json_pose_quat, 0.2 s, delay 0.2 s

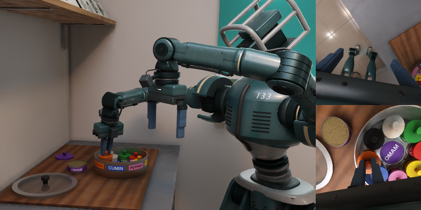R 383 -459 962, 2 -19 -98, -100 -9 0, 14. L 460 4 1154, 0 0 -100, 0 -100 0, 110. Base. Camera 1039 723 1361, -60 -78 -15, -80 61 3
{"right": {"position": [0.383, -0.459, 0.962], "rotation": [0.063, 0.735, -0.671, 0.071], "gripper": 0.014}, "left": {"position": [0.460, 0.004, 1.154], "rotation": [0.000, 1.000, 0.001, 0.000], "gripper": 0.110}, "base": [0.000, 0.000, 0.000]}

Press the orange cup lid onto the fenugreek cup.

{"right": {"position": [0.386, -0.458, 0.932], "rotation": [0.062, 0.735, -0.672, 0.072], "gripper": 0.000}}
